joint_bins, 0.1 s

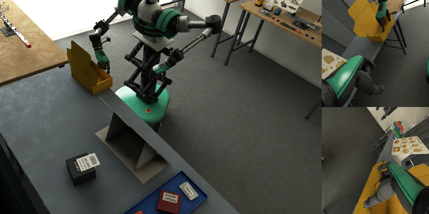R joints 52 16 -45 94 60 -78 -40, 500 47 869, 16 0 -99, 4 100 1, 72, tips 15 -12 123, 16 106 123, 6 43 74, -10 41 66, -21 39 59. L joints 58 123 -65 127 129 -39 -47, 342 401 940, 1 1 -100, -80 60 -1, 41, tips 15 -8 125, 14 -85 125, 6 -43 74, -10 -40 66, -22 -39 59. Torso joints 230. Base. Camera 1421 1293 2059, -57 -43 -70, -69 71 12

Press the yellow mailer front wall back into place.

132 125 128 119 127 129 128 191 128 128 128 127 127 127 128 128 128 128 128 128 128 128 128 128 128 127 128 128 128 127 108 128 128 128 128 128 128 128 128 128 128 128 128 128 128 128 128 128 128 128
